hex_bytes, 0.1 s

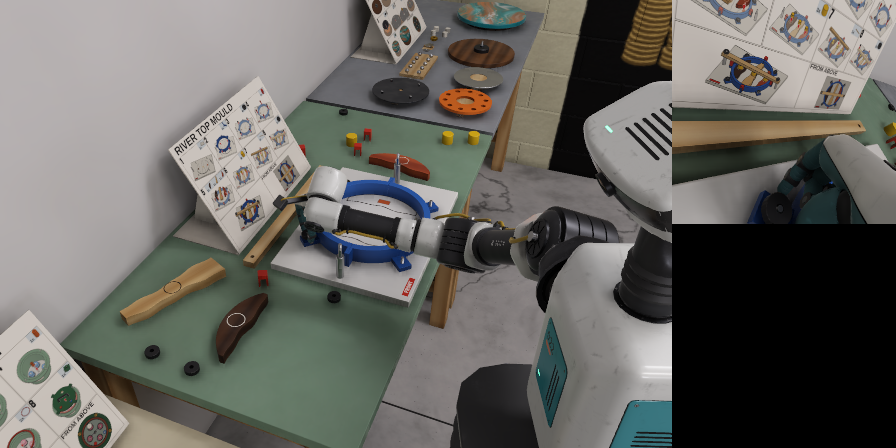R -76 920 1148, 0 100 0, -38 0 92, 18, tips 16 24 125, 16 70 126, 6 45 69, -10 41 62, -22 40 56. Base. Camera 970, 0 61 79, 100 1 0

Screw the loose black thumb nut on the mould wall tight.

800800800800800800DD17B882D80084A7D8800800800800800800800800800800800800800
